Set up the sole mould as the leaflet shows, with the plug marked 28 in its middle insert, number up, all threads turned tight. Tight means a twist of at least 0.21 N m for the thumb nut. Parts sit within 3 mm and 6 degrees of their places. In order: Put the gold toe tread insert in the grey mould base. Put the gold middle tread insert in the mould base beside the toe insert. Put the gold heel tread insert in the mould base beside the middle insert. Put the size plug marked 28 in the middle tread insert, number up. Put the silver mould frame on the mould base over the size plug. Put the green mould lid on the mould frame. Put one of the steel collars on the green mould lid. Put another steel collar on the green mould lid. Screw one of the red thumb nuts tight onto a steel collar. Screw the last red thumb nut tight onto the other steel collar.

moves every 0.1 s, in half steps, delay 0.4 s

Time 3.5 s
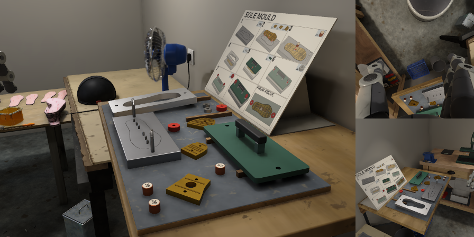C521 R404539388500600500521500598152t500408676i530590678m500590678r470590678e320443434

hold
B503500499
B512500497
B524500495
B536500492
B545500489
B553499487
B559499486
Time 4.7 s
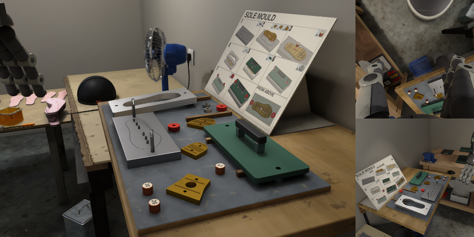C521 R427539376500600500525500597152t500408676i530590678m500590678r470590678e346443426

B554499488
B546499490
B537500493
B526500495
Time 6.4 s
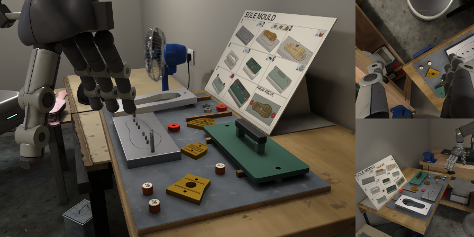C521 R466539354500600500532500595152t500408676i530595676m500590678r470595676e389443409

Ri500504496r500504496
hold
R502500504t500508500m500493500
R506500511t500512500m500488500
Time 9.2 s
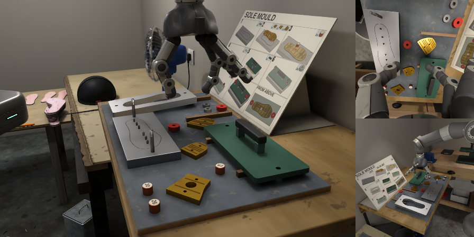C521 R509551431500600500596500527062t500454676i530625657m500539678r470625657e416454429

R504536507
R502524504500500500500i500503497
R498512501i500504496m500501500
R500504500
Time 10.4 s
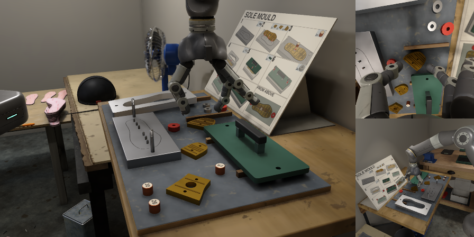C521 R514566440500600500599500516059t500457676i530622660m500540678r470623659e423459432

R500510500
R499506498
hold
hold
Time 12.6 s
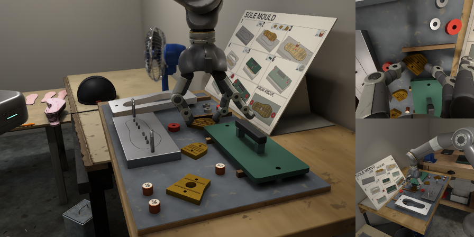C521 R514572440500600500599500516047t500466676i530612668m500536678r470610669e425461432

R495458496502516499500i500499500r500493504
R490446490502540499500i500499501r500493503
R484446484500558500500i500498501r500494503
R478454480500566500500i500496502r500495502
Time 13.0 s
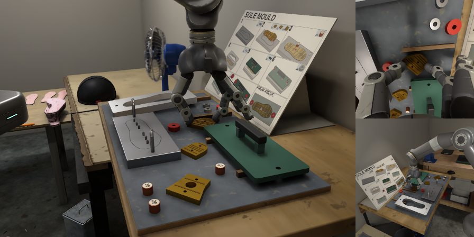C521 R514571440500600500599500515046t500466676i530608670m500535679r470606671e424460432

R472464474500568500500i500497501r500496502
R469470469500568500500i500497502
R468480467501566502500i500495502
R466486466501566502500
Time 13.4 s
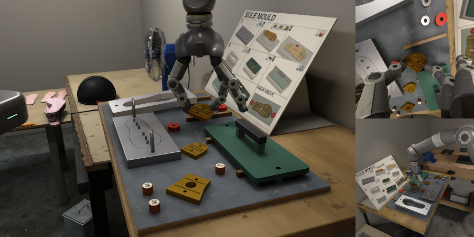C521 R511560438500600500598500482046t500466676i530607671m500535679r470598675e418455433

R463490466500566500500
R463492466500568500500i500496502
R465496465500568500500i500496502
R465498465501566502500
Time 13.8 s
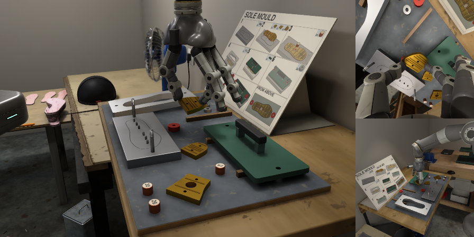C521 R505555431500600500576500435046t500466676i530601674m500535679r470595676e411451433

R462500464501566502500
R463502466500566500500
R465506465500566500500
R466508466500566500500
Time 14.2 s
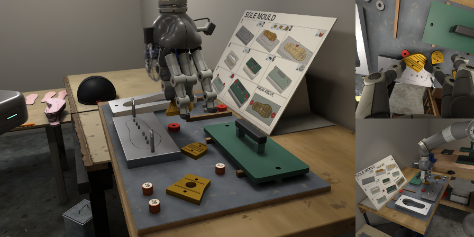C521 R497554423501600501534500406046t500466676i530596676m500535679r470595676e405447433

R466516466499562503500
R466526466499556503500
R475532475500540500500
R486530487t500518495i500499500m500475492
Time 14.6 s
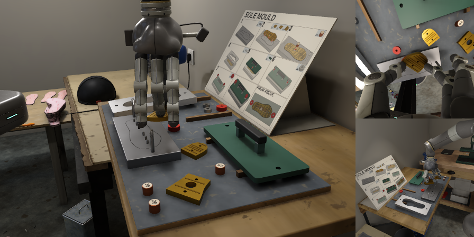C521 R489555415501600501483501401046t500466676i530595676m500535679r470595676e399445433

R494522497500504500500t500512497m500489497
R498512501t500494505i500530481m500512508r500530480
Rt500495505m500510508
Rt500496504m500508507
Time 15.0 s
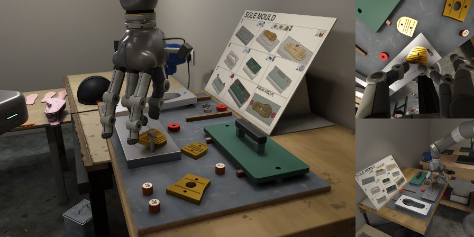C521 R482561409501600501449501414006t500480672i530595676m500509671r470595676e399444432

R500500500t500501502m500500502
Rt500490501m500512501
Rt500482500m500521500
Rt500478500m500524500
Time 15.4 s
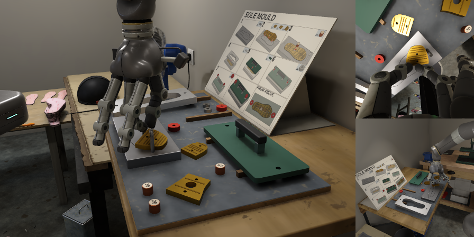C521 R482563409501600501449501414011t500480675i530620661m500515677r470619661e399445432

hold
hold
hold
hold
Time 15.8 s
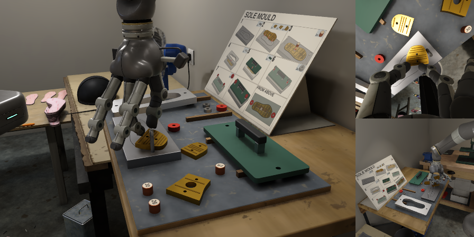C521 R482563409501600501449501414034t500470676i530624657m500528678r470624657e399445432

Rm500501500
hold
hold
R500490500500510500500
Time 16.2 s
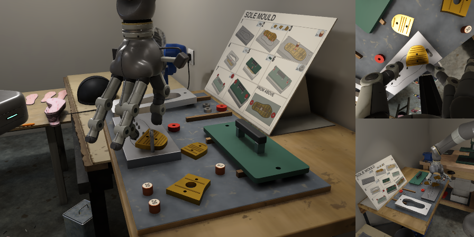C521 R482563409501600501449501414059t500458676i530624657m500540678r470624657e399445432

R501480497498520501500
R505478488498538501500
R508486482498552501500
R507496480501540502500
R506502483500520500500
hold
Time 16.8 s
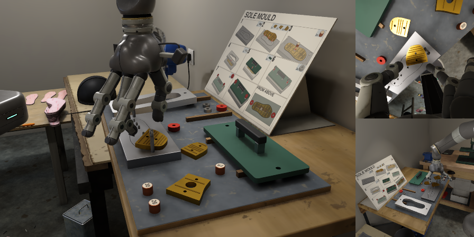C521 R482560408500600500435500424059t500458676i530624657m500540678r470624657e399444433

R501502497
R500502500500500500500
hold
Rt500501500m500499500
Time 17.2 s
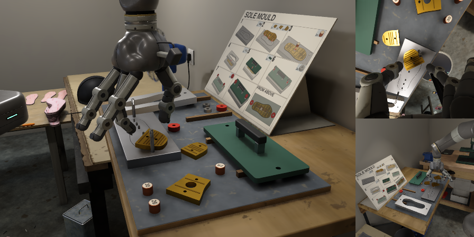C521 R484559405500600500422500438059t500458676i530624657m500540678r470624657e401445433

R500508500t500505499i500498501m500492499r500499502
R500518500t500502500i500500499m500498500r500501500
R500524500t500507499i500498502m500490498r500497503
R500524500t500499500i500502499m500502500r500499500
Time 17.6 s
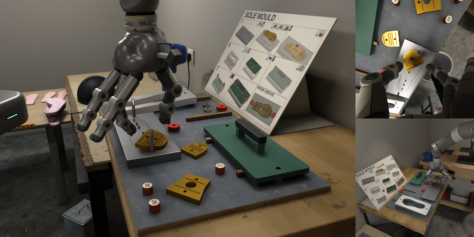C521 R484560405500600500421500438059t500458676i530624657m500540678r470624657e401445433

R500518500t500499500
R500514500r500505496
R500510500r500503497
hold
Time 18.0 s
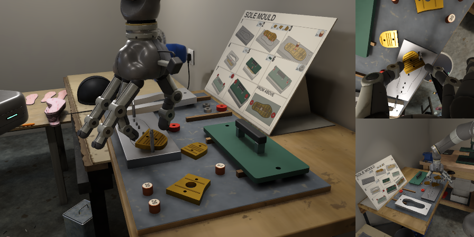C521 R484564405500600500422500438048t500462676i530624658m500533677r470621660e403446433

R498504501r500505496
Rr500503497
hold
Rm500500501r500505496
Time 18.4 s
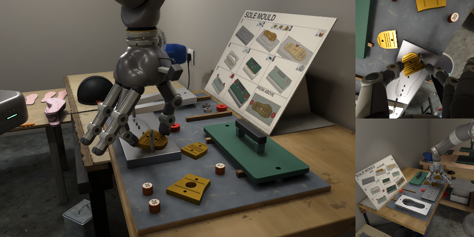C521 R484566405500600500422500438054t500460676i530625657m500538678r470620661e404447433

Rt500503500r500505495
Rt500504500
hold
Rt500505500
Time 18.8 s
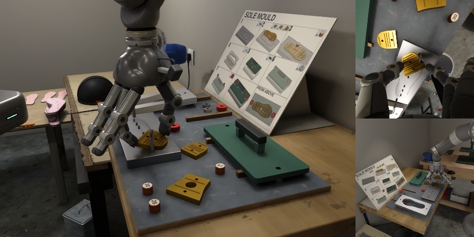C521 R484566405500600500422500438055t500460676i530625657m500539678r470619662e404447433

Rm500499499
Rt500505500
Rt500505500
Rt500505500
Rt500505500m500500501
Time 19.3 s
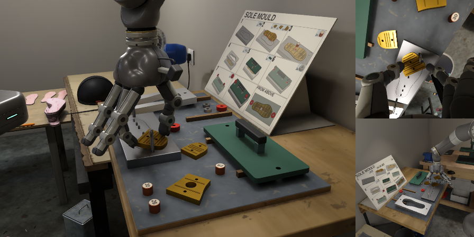C521 R484566405500600500422500438055t500462676i530625657m500540679r470620661e404447433

Rt500505500
Rt500505500
Rt500505500m500499500
Rt500505500m500499499
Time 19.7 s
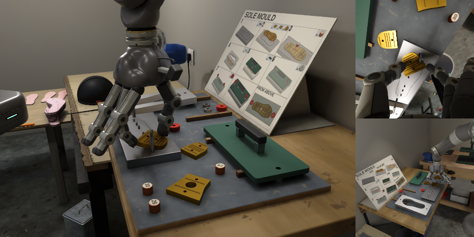C521 R484566405501600500422500438051t500467676i530625657m500541679r470620662e404447433

Rt500505500
Rt500501499m500497499
Rt500508498i500498501m500487498r500503497
Rt500514495i500495505m500477495r500499500
Rt500519494i500491507m500472493r500496503
Ri500491507r500495504
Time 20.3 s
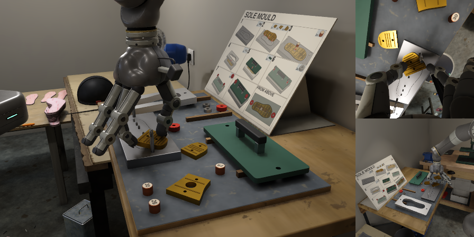C521 R484566405501600500422501438049t500469676i530625657m500541678r470620662e404447433

Rt500520493i500492506r500496503
Ri500492505r500497502
Ri500492505
Rt500520494i500493505r500499501
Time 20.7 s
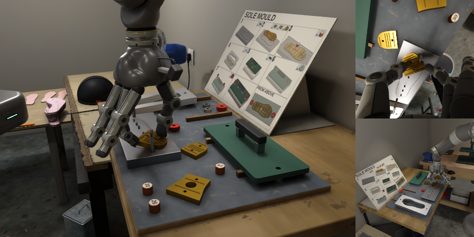C521 R484566404501600500422501438043t500469676i530616664m500536677r470612667e404447433

R497500504i500492505
R496486502i500494503
R495466503501506502500i500500499
R495444503501528502500t500518494i500499500m500477493
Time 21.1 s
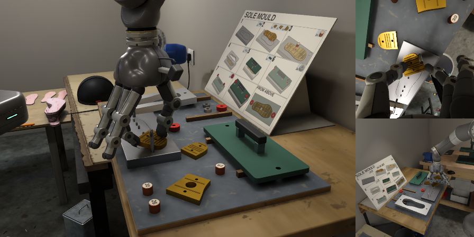C521 R484566404501600500422500438043t500469676i530607671m500535677r470606671e404447433

R497428504500552500500t500515495i500496502m500483495
R494432510500564500500t500511498i500494503m500490498
R492450511500552500500t500494505i500523483m500509507r500517487
R497478506500524500500t500494506i500526482m500509507
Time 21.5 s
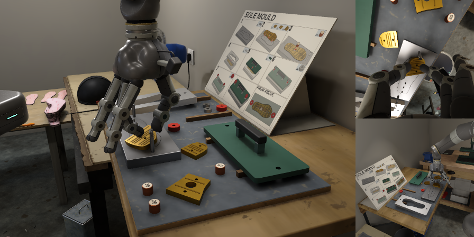C521 R484559405500600500416500445006t500485671i530603673m500515672r470608670e401445434

R501496502t500496505m500506506
Rt500500502m500500502
Rt500504501m500496501
R500500500500500500500t500493500m500502500r500503497
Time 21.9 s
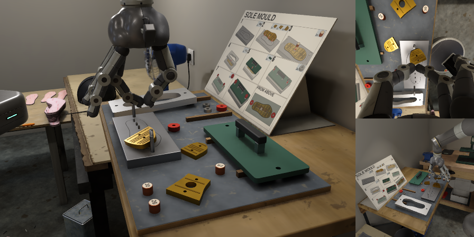C521 R483548407501600500402501478006t500487674i530616664m500516676r470619662e395443435

Rt500483500m500512500
Rt500475500m500521500
Rt500478500m500519500r500503497
hold
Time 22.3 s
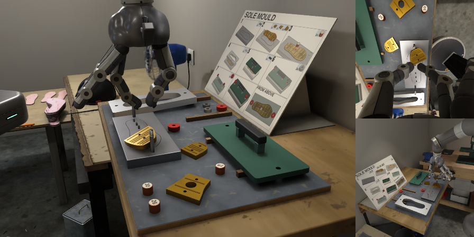C521 R483548407501600500402501478006t500486676i530624657m500516678r470623659e395443435

Rr500504496
hold
hold
hold
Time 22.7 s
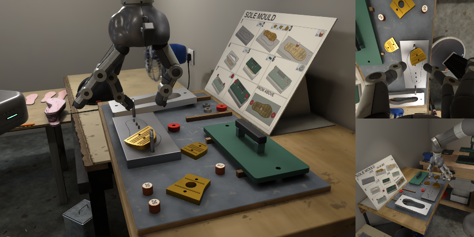C521 R483548407501600500402501478050t500463676i530624657m500536678r470622659e395443435

hold
R490498499503490496500t500498500m500503500
R482498496505478493500
R482504496507460487500m500502500
R487512498506442483500
R492514498506434478500
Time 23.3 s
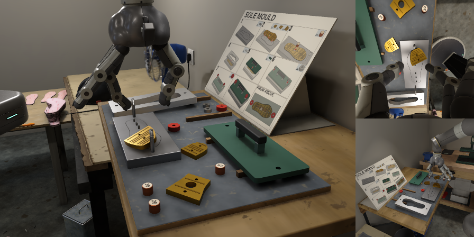C521 R483549407501600500403501477055t500460676i530624657m500538678r470622659e394442434

R495516498504434477500
R495516498500434479500
R497516499497434481500
R499516498491434484500
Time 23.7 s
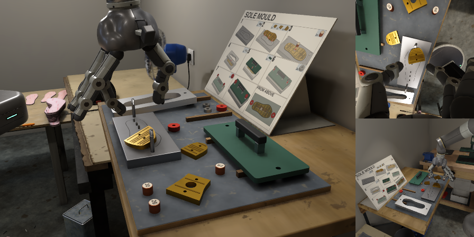C521 R480550406510599507418512445059t500458676i530625657m500540678r470622659e387440430

R499518498489438488500
R500520500492456493500
R500520500496478497500
R498512501499492498500
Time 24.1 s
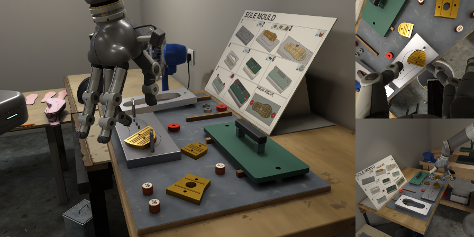C521 R479554406520597514458521412059t500458676i530625657m500540678r470622659e384440428

hold
hold
hold
R502508499t500498500m500501500
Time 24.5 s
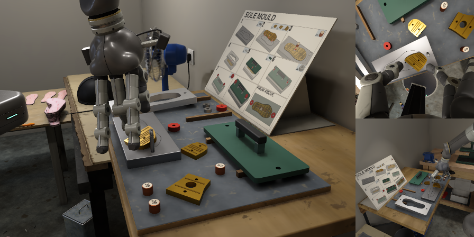C521 R479558406520597515485518403059t500458676i530625657m500540678r470622659e386440427

R500518500501500502500
R500524500
R500524500
R499520498
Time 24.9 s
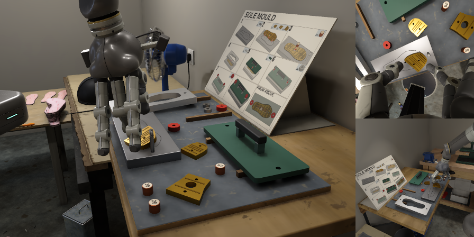C521 R479558406521597515485518403059t500458676i530625657m500540678r470622659e386440427

R499514498
R500510500
hold
hold
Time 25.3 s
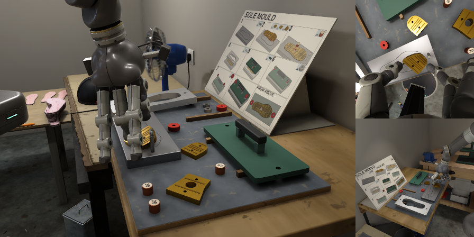C521 R479563406520597515485518403061t500457676i530625657m500541678r470622659e390441427

hold
Rt500505500m500495500r500503498
hold
Rt500505500m500495500
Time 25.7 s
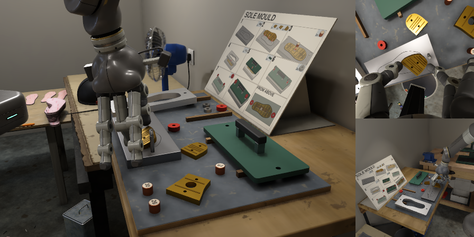C521 R479565406520597515485518403061t500457676i530625657m500541678r470622659e391441427

Rt500505500m500495500
Rt500505500m500495500
Rt500506500m500495500
Rt500506500m500499500
Rt500501499m500498499
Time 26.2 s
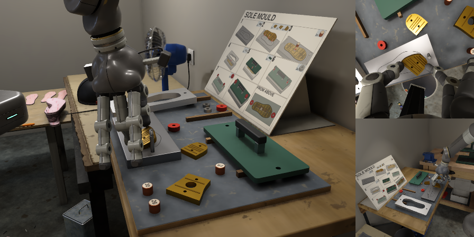C521 R479565406520597515485518403051t500461676i530625657m500536678r470624657e391441427

R500502500t500507498i500497503m500488497r500497503
Rt500513496i500493506m500477493r500493506
Rt500519494m500470490r500493506
Ri500492506r500492506
Ri500492506r500492506
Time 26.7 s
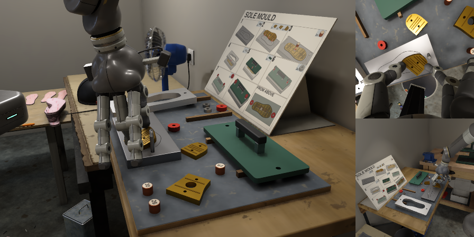C521 R479565406520597515485518403047t500465676i530624657m500535678r470624657e391441427

Ri500492506r500492506
Ri500492505r500492505
Rt500518495i500492505r500492505
Ri500492505r500492505
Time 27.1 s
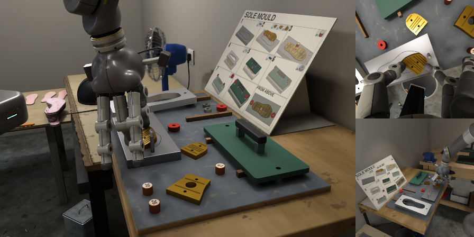C521 R479565406520597515485518403046t500465676i530615665m500534678r470615665e391441427

R501494502497500504500i500492505r500492505
R502484504493498508500i500492504r500492504
R506476506488506516500
R512476509486520524500
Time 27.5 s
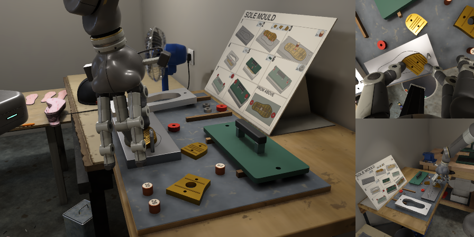C521 R479565406520597515485518403046t500465676i530606671m500534678r470606671e391441427

R515484515487534526500i500496501r500496502
R515496515490548519500
R511506512492544511500
R506512506497526504500
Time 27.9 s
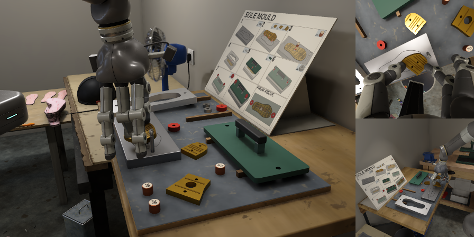C521 R480561407509599507477509403046t500465676i530598675m500534678r470598675e393442430

R503512501500510500500
hold
hold
hold
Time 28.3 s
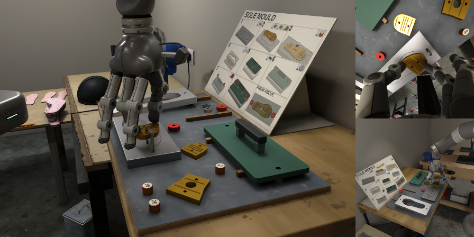C521 R482562409500600500450500414046t500465676i530594676m500534678r470595677e399445434

R498502501501504502500t500528490i500503499m500457482r500502499
R498508501503508505500t500538484i500502499m500444471
R500510500502506504500t500539483i500501500m500443469r500501499
R500510500
R498506501i500499501r500499500
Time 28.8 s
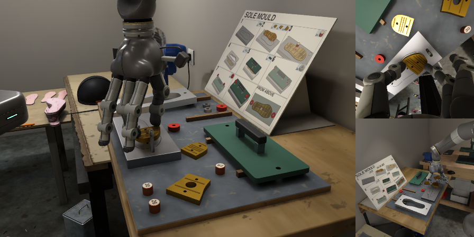C521 R482563409500600500448501414046t500465676i530594676m500534678r470595677e400445434

R500506500
hold
R499506498
hold
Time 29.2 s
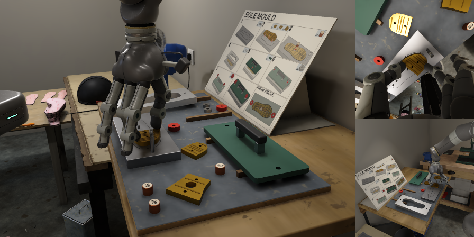C521 R482565409499600502445501416046t500465676i530596675m500534678r470595676e402446435

hold
R499496498
R499488498
R499486498
hold
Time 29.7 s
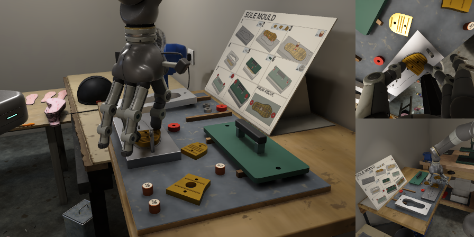C521 R482565410499600502445501416046t500465676i530595676m500534678r470595676e402446435

hold
hold
hold
hold
